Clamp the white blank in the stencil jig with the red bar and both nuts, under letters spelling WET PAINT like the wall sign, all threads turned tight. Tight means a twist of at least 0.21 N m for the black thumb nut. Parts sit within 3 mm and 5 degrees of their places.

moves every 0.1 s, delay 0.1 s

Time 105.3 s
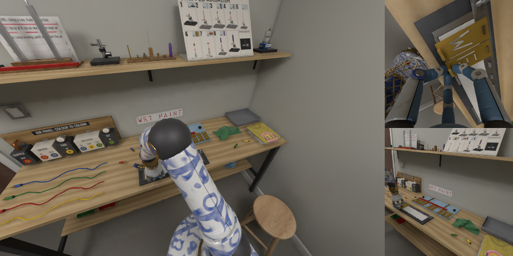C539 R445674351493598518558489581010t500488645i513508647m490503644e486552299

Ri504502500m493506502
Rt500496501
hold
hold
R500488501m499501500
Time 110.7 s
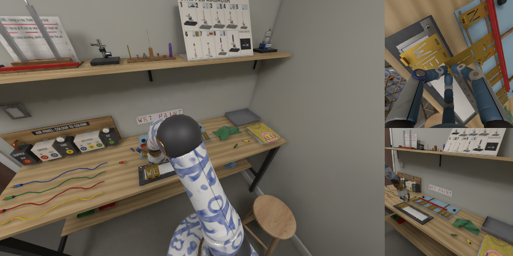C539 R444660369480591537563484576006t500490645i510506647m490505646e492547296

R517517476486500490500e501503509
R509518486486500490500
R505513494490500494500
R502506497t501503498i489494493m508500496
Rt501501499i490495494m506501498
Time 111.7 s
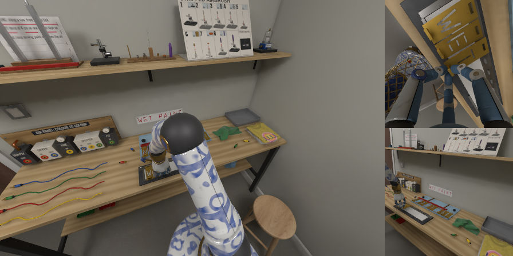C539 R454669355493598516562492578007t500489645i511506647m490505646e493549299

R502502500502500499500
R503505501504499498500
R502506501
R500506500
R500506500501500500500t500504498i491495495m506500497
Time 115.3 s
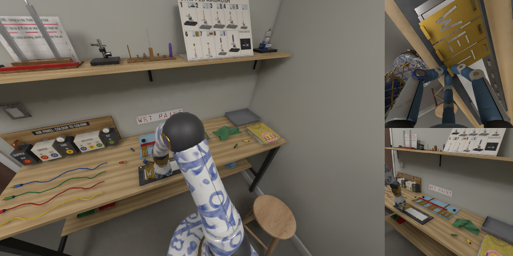C539 R455674355488598519562492578007t500489646i510506647m490505645e493550302

R500498501499499496500
R500498501499499497500
R500500500
R500502500t500503498i494496496m504500498
R500502500t500501500i498499499m501500500
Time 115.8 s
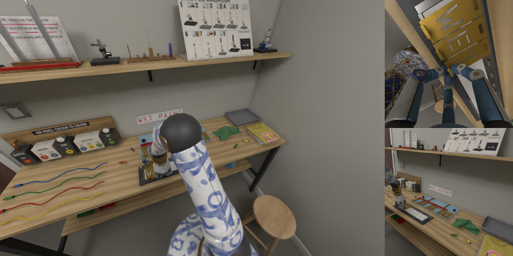C539 R455673355493598517560491579007t500489646i510506646m490505645e492550302

Rt500499500i501500500m499500500
Rt500499500i501501500m499501500
Rt500498500i502501500m498502500
Rt500497500i502501500m498502500
Rt500493500i505503500m495504500
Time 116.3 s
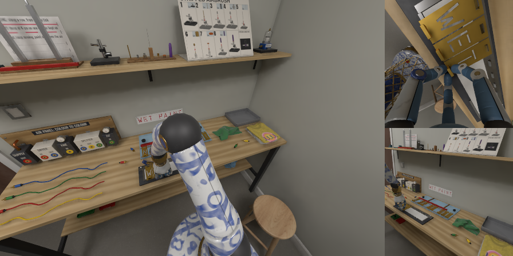C539 R455674355493598517560491579010t500488646i512507647m489505645e491550302

Rt500491500i505503500m494504501
Rt500494500
Rm497502501
hold
hold
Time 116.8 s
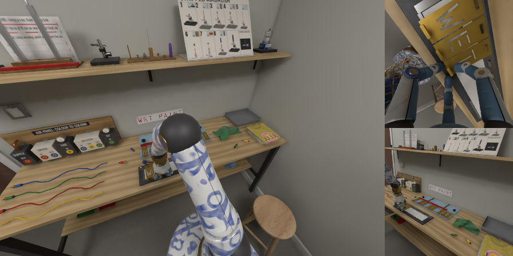C539 R455674355493598517560491579025t500479646i518510647m482509646e491551302

R500500500501501502500t500504500i496497500m504498500
R500500499502502504500
R501499499501501504500i496497500m504498500
Rt500504501i495498500m504498500
Ri495498500m504498500
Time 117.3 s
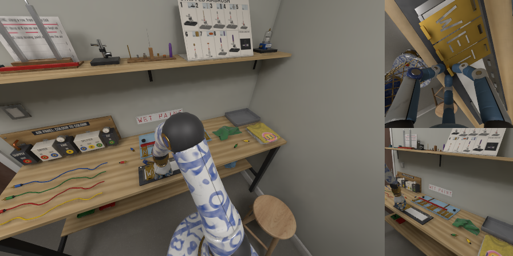C539 R455673355488598518562493578017t500483646i514508647m486508646e493550302

Rt500504500i495498500m504498500
R500500500t500506500i495497500m505498500
Rt500506500i500500499m500501500
Rt500502499i495497497m504498498
Rt500504497i490494494m508496495
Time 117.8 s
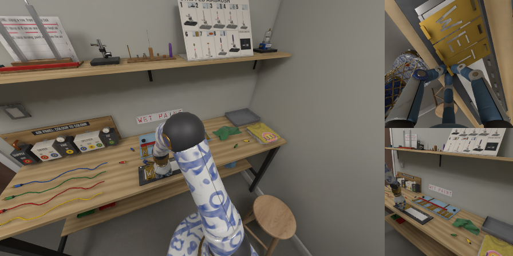C539 R455673355488598518562493578009t500488648i511507648m489506647e493550302

Rt500507495i486492492m512493493
Rm511495494
Rt500503498i490495495m506500498
R500499500500500498500i491496495
R500498501499499497500i490495495m506501498
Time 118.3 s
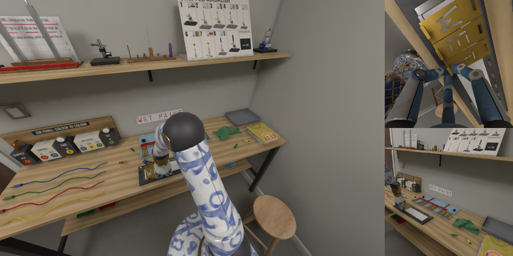C539 R455673355489598518562493578005t500489645i511506647m491503645e493550302

R500497501499498497500i489495494
R501498501499498497500
R500500500
R500502500t500502499i492496495m505501498
R500502500t500501500i497499499m502500500
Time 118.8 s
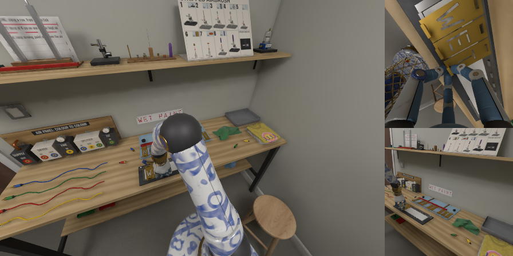C539 R455673355493598516560491580005t500489645i510506647m491503645e492550302

Rt500499500i501500500m499500500
Ri501501500m499501500
Rt500498500i502501500m498502500
Rt500497500i502501500m498502500
Rt500493500i505503500m494505500
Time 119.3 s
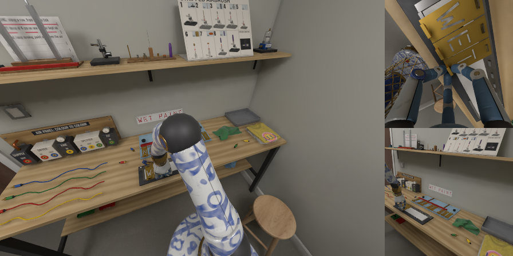C539 R455674355493598516560491580010t500487646i513507647m489504646e491551302

Rt500490501i506504500m493505501
Rt500494501m494505501
Ri502502500
hold
hold
R499500499501502503500t500505500i495497499m505498500
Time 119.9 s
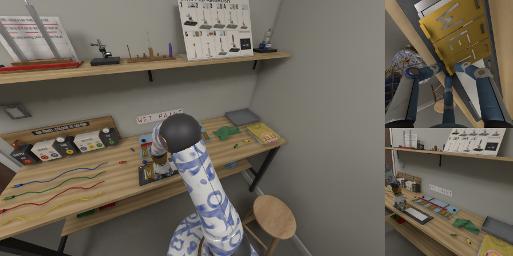C539 R455674355493598517560491580026t500479647i518511647m482509646e491551302

R498500498502504505500
R499499499502503504500t500505500i495497500
Rt500505500i496498500m505498500
Rt500505500i496498500m504498500
Rt500505500i495497500m504497500
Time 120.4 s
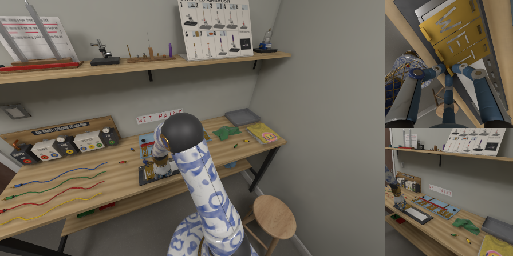C539 R454673355489597519563492577014t500485647i513508647m487508647e493550301

Rt500500499m500500499
Rt500503499i497498498m504498498
Rt500506497i493496495m508496495
Rt500507497i493496495m509496496
Ri492496495
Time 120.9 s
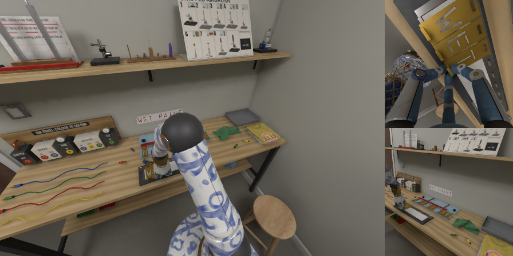C539 R454673355489597519563492577008t500488646i511506647m490505646e493550301

Rm507498497
Rt500504498i491495495
R501499501499499499500m506500498
R501498501499498497500
R501498501499497497500
R501498501499497497500
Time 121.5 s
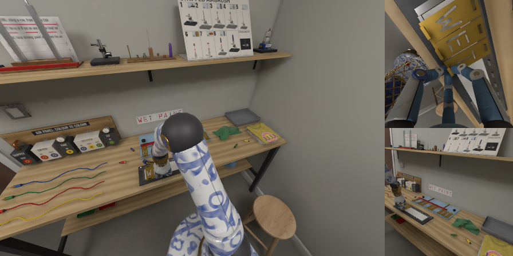C539 R454673355490598518562492578006t500490646i511506646m491504646e492550301

R501500501
R500502501t500502499i493496496m505501498
R500502501t500501500i498499499m502500500
R500501501500500500500t500499500i501500500m499500500
Rt500499500i501501500m499501500
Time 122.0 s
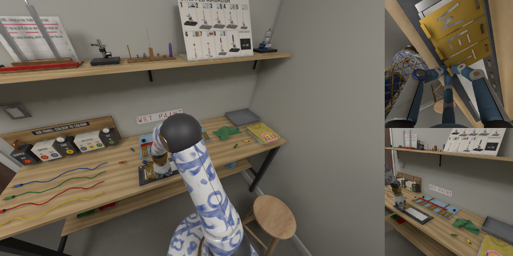C539 R455673355493598517559491580006t500489646i511506646m490504646e492550302

Rt500498500i502501500m498502500
Rt500498500i502502500
Rt500494500i505503500m495505500
Rt500491500i505503500m494505500
Rt500491500
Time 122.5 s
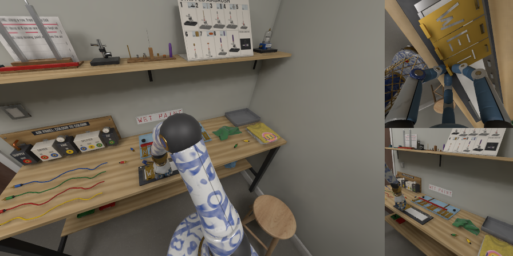C539 R455674355493598517559491580012t500486646i513508646m488505646e491551302

Rt500496500
hold
Rt500501500
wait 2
R499499498501502503500t500504500i496498500m503499500
R498499497502505505500
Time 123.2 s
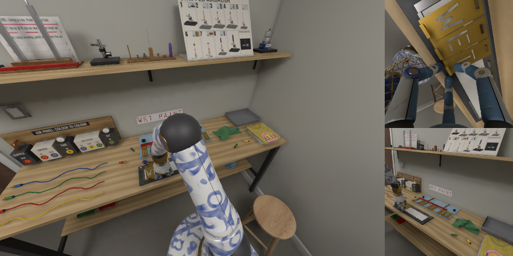C539 R455674355493598517559491580026t500478646i518510646m482510646e491551302

Rt500504500i496498500m503498500
Rt500504500i496497500m503498500
Rt500504500i496497500m503498500
Rt500504501i496497500m504498501
Rt500504501i495498500
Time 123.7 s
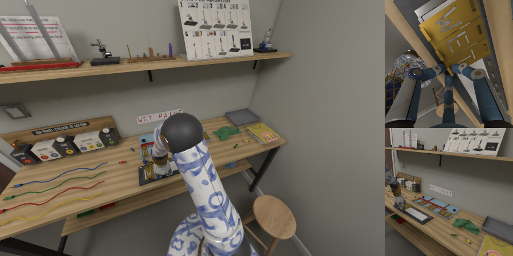C539 R454673355489598519563492577014t500485646i512507647m486508646e492550301

Rt500500501i499500500m504498500
Rt500502499i497498498m503499498
Rt500505497i493496496m507496496
Rt500509495i488493493m510495494
R500500500i487493493m510495494
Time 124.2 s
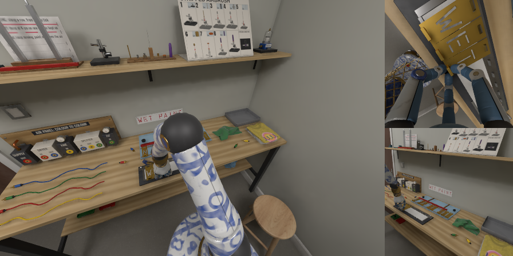C539 R454673355489598519563492577009t500487647i511506647m489506646e492550301

Rt500505498i490495495m507497497
Rt500500501i497498498m501500500
Rt500498501i501500500m498502501
Rt500497501i501501500m497503501
Rt500496500i501501500
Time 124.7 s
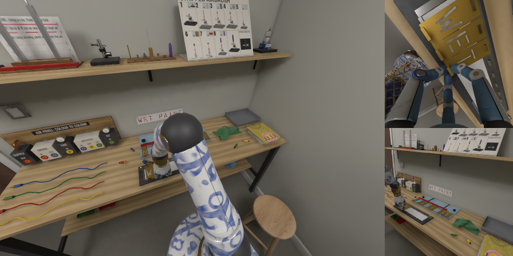C539 R454673355489598519563492577007t500489646i512506647m490504646e492550301

Rt500496500i502501499m497503500
Rt500493500i505503500m495504500
Rt500494500i506504500m494504500
hold
Ri502502500
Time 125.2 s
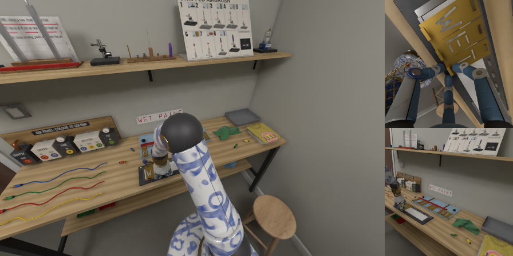C539 R454673355489598519563492577021t500481646i516509647m485508646e492550301

hold
hold
R501489501t500499500
R502478503501500501500
R510473511506500504500
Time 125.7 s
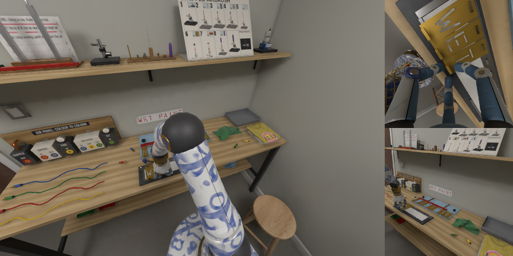C539 R454670355489598519563492577026t500479646i518510647m482510646e493549300

R518474520512500507500m500501500
R524481529514500507500
R528491535513500505500
R530497539511501502500
R530499539510501500500
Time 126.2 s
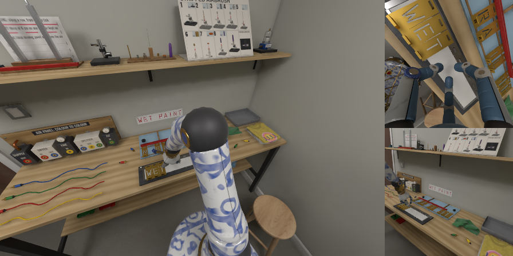C539 R464660368480591537564484575026t500479646i518510647m482511646e504544297

R530500538508501498500
R530500538505501497500
R529499539503501496500
R529499540501501496500
R529500539497501496500
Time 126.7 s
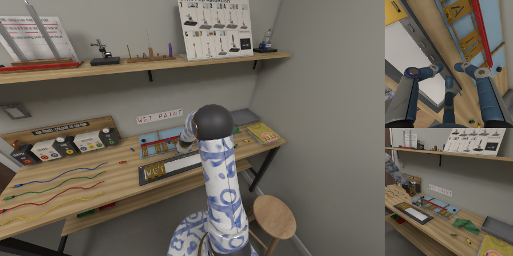C539 R483660392485586548565472571026t500479646i518510647m482511646e510547306

R530500539493501496500
R529500540489500496500
R528501541487500496500
R527505539485500497500
R524509534485499498500
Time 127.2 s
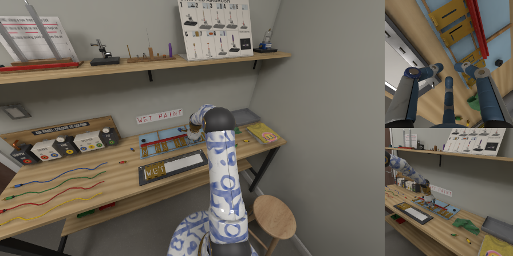C539 R499661414492595531563481575026t500479646i518510647m482511646e517558323

R517514524491499499500
R510516515
R505510507
R502504503
hold
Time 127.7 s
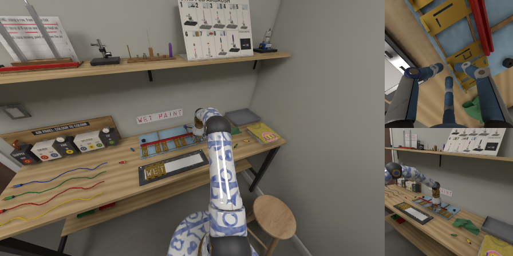C539 R506667423492598519563490577026t500479646i518511647m482511646e521574336

hold
hold
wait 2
R500503502499501500500
R501507504
R501510503
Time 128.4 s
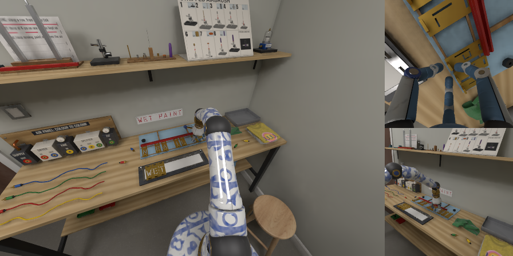C539 R506668423493598519563490577026t500479646i518511647m482511646e520575337

R500511501t500502500i497498499m501499500e504506503
R500509500t500504500i495497499m503498500
R500506500i495497500
Rt500504500i496498500m504498500
Rt500504500i496498500m504498500
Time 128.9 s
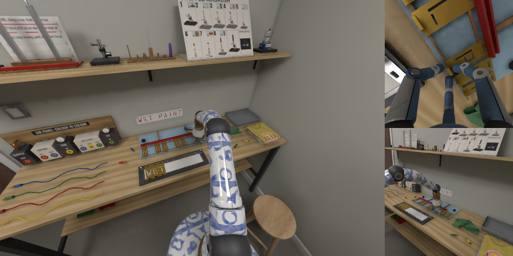C539 R507673424493598519563490577020t500482646i514508646m484510646e521578338

Rt500504500i496497500m504498500
R500500500t500504500i496498500m504497500
Rt500504500i496497500m499500500
Rt500501499i497498498m503498498
Rt500504498i493496496m507497496
Rt500505497i492495495m509496496
